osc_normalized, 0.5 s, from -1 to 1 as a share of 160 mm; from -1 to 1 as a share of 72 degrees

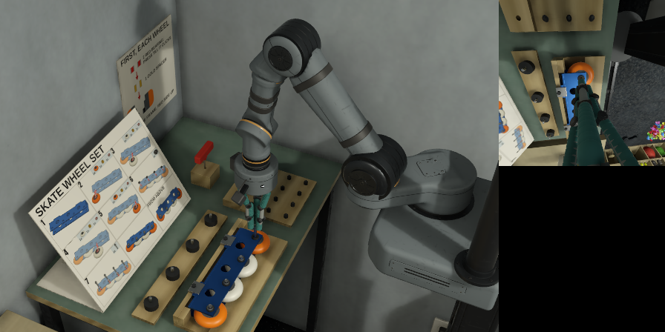R 454 67 96, -1 0 -100, -75 -67 1, 7. Base. Camera -27 1135 1304, 32 -68 -66, -90 -43 1

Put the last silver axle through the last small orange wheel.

[0.002, 0.000, -0.061, 0.000, 0.000, 0.000, 1.00, 0.000, 0.000, 0.000]
